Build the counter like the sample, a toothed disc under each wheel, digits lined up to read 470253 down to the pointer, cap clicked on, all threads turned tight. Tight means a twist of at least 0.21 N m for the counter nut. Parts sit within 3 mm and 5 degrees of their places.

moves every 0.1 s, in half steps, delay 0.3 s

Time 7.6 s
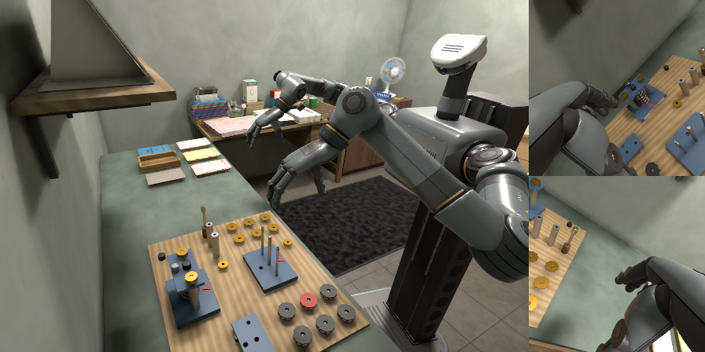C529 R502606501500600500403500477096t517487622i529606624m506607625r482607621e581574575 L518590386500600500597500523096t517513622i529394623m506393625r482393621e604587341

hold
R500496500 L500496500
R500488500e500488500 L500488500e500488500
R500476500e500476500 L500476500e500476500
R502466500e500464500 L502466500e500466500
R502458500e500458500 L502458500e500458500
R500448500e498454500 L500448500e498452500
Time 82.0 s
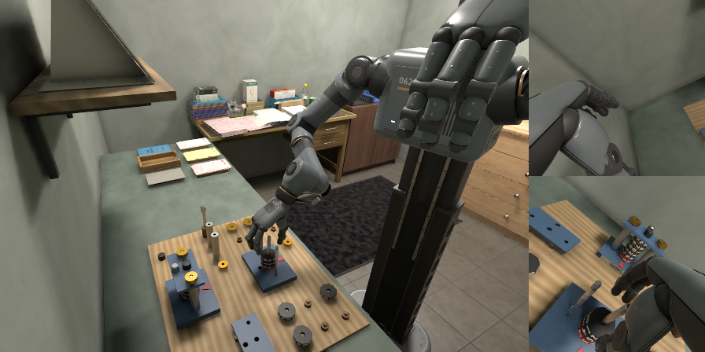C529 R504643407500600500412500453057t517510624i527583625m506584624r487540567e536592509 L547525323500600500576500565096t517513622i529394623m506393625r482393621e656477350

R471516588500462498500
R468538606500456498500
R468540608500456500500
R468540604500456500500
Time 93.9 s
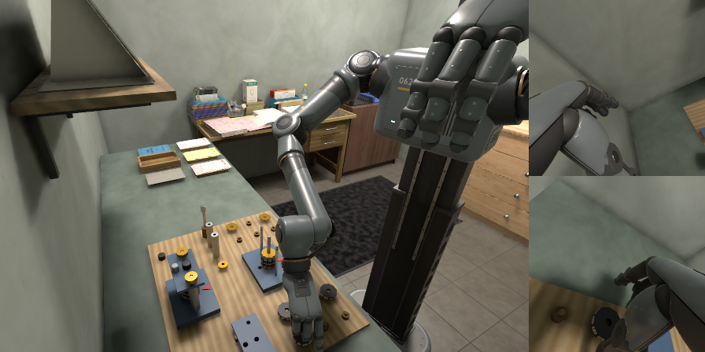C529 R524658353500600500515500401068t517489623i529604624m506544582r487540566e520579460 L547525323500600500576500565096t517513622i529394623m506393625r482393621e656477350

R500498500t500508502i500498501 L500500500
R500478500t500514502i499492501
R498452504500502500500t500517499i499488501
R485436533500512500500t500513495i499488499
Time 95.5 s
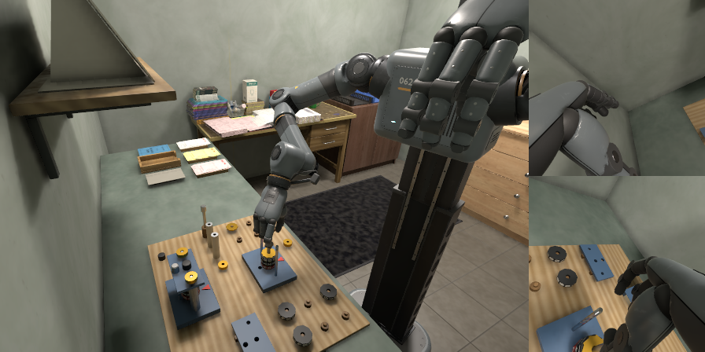C529 R504633402500600499449499414029t517515609i527578612m506544574r487540567e518571511 L547525323500600500576500565096t517513622i529394623m506393625r482393621e657477350

hold
hold
hold
hold
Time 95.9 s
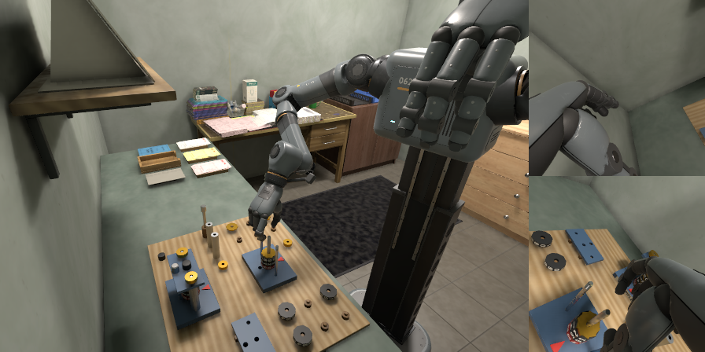C529 R502636409500600500441500419030t517514609i527578610m506544575r487541567e522570518 L547525323500600500576500565096t517513622i529394623m506393625r482393621e656477350

hold
R502512500500496500500
R504526500500492500500
R504540500500492500500
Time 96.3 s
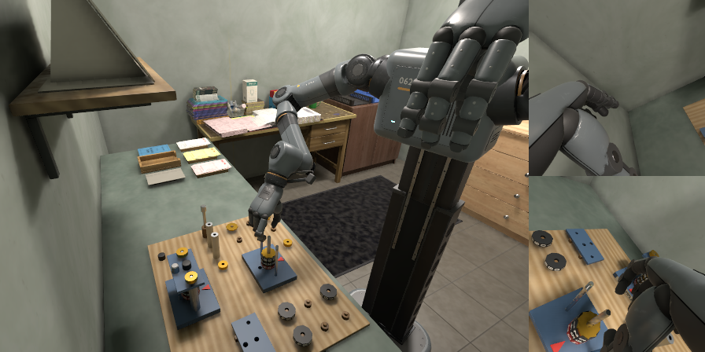C529 R502636409500600500442500419030t517514609i527578610m506544575r487541567e522570517 L547525323500600500576500565096t517513622i529394623m506393625r482393621e656477350

R502550500
R502556502
R500554502e509522491
R500544500e507516490
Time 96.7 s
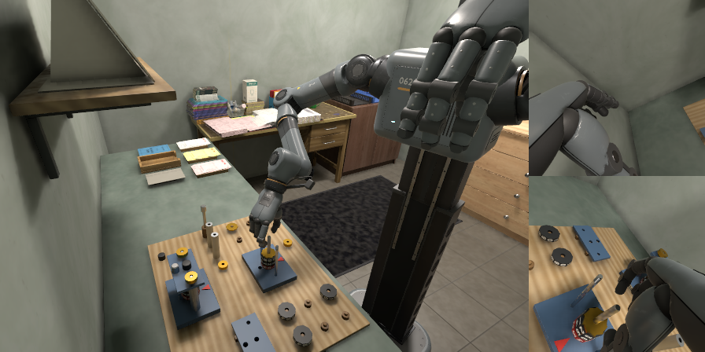C529 R502643409500600500445500416030t517514609i527578610m506544575r487541567e522572517 L547525323500600500576500565096t517513622i529394623m506393625r482393621e656477350

R500530498e507514492
R502516500e504510496
Re502504500
hold
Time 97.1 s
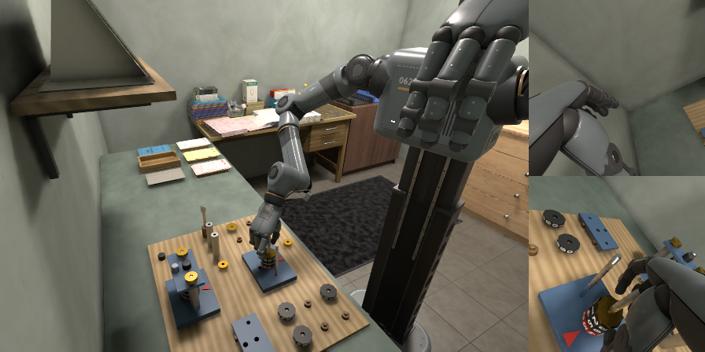C529 R503653409500600500445500416030t517514609i527578610m506544575r487541567e525577515 L547525323500600500576500565096t517513622i529394623m506393625r482393621e656477350

hold
R500500500t500502499i500497500
Rt500504499i500495500
Rt500504499
Rt500505499i500495499
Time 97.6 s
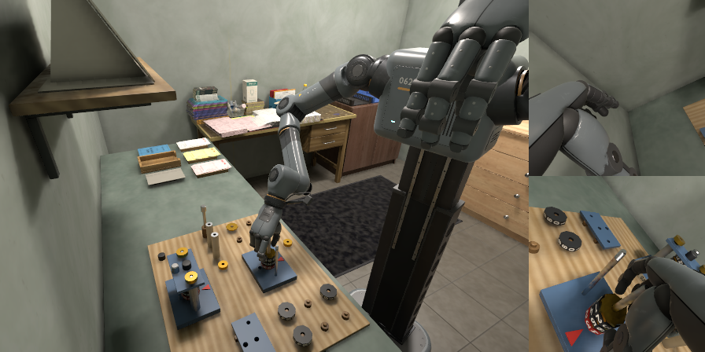C529 R503655409500600500445500416030t517514609i527578610m506544575r487541567e525578515 L547525323500600500576500565096t517513622i529394623m506393625r482393621e656477350

Ri500500499
Rt500503500
Rt500503500
hold
